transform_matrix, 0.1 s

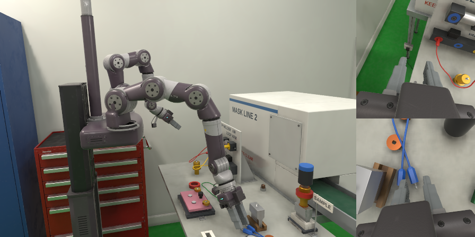R 457 -462 33, 23 -44 -87, -88 -47 1, 28. L 388 286 237, 73 10 -68, 14 -99 0, 33. Base. Camera 69 -1228 594, 21 96 -19, 98 -22 -3
right matrix: 0.417 -0.880 0.227 0.457 -0.763 -0.475 -0.439 -0.462 0.494 0.010 -0.869 0.033; gripper: 0.028
left matrix: 0.669 0.141 0.730 0.388 0.097 -0.990 0.102 0.286 0.737 0.002 -0.676 0.237; gripper: 0.033
base: 0.000 0.000 0.000

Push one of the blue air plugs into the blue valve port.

right matrix: 0.417 -0.880 0.229 0.458 -0.762 -0.475 -0.440 -0.467 0.496 0.009 -0.868 0.022
left matrix: 0.669 0.141 0.730 0.388 0.097 -0.990 0.103 0.286 0.737 0.002 -0.676 0.237
